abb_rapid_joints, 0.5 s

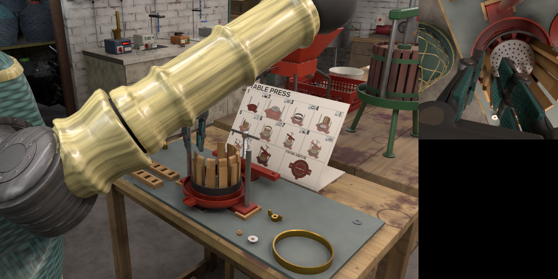R joints 124 33 54 116 -69 -65 23, 646 -79 194, 0 0 -100, 72 -69 0, 23. Torso joints 632. Base. Camera -211 -692 652, 77 50 -39, 55 -84 0
MoveAbsJ [124.4,32.6,53.7,115.6,-69.0,-64.7,22.8], vmax, fine, tool0;
g_MoveTo 23.1;
Set_torso [632.0];
Set_base [0.0,0.0,0.0];

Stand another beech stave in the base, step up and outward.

MoveAbsJ [125.0,23.4,55.5,110.6,-63.7,-63.6,45.5], vmax, fine, tool0;
Set_base [-0.1,0.0,0.0];
